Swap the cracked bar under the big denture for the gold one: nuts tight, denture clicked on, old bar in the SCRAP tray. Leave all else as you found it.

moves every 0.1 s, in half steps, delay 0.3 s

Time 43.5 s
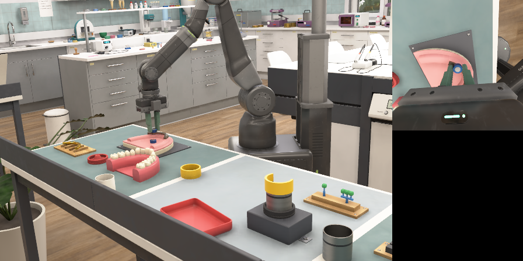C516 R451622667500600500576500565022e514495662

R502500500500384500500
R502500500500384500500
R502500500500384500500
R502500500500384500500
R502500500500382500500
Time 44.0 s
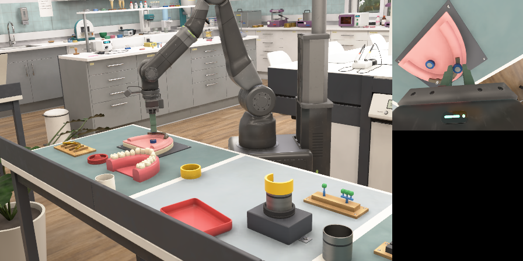C516 R451622667500600500475500597022e514495662

R502500500500382500500
R502500500500384500500
R502500500500384500500
R502500500500384500500
R502500500500384500500
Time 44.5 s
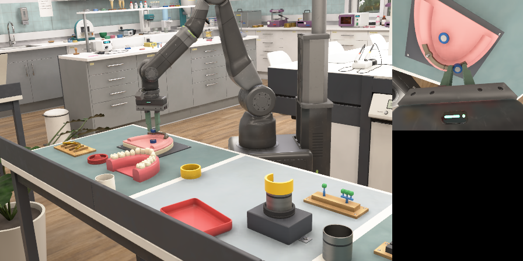C516 R451622667500600500402500519022e514495662

R502500500500384500500
R502500500500384500500
R502500500500384500500
R502500500500392500500
R502500500500432500500
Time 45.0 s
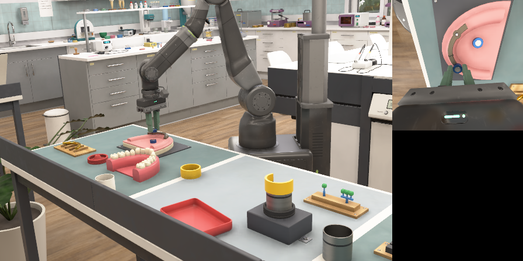C516 R451622667500600500439500421022e514495662

hold
hold
R502500500500500500500
hold
R502500500500500500510
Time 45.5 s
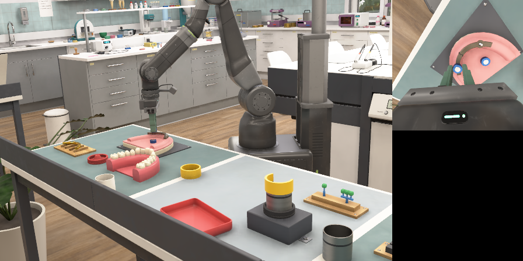C516 R451622667500600500498500400022e514495662

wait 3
R500498500500508500500
R500498500500550500500
R502498500500594500500
R502500500500612500500
R502500500500616500500
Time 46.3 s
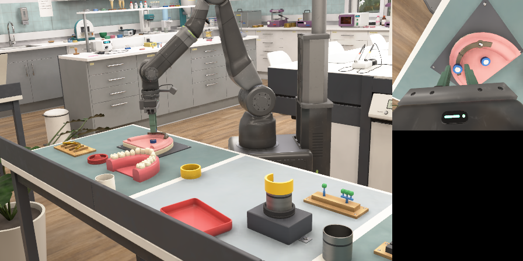C516 R451622667500600500496500400032e514495662

R502500500500616500500
R502498500500616500500
R502498500500616500500
R500498500500616500500
R500500500500616500500
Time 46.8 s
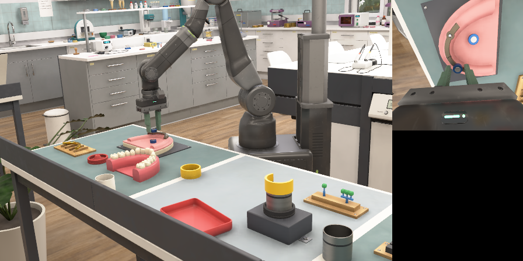C516 R451622667500600500413500451032e514495662

R502500500500616500500
R502500500500616500500
R502498500500616500500
R502498500500616500500
R502498500500616500500
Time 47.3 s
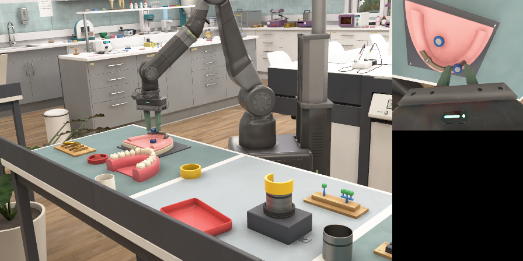C516 R451622667500600500418500557032e514495662

R500500500500616500500
R500500500500616500500
R502500500500616500500
R502498500500616500500
R502498500500618500500
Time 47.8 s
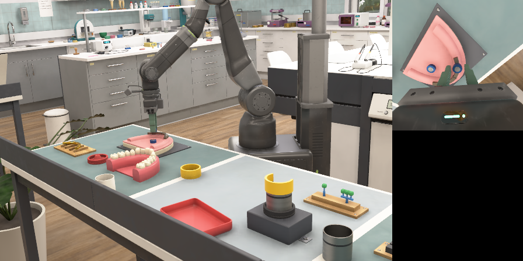C516 R451622667500600500515500599032e514495662

R502500500500618502500
R502500500500616502500
R502498499500608500467
R500498498500566500500
R500500500500522500500
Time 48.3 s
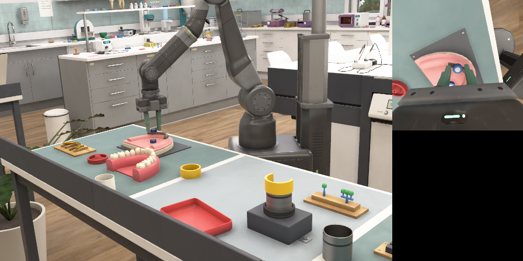C516 R451622667500600500592500540032e514495662

hold
hold
R502498500
R502498500500492500500
R502498500500450500500
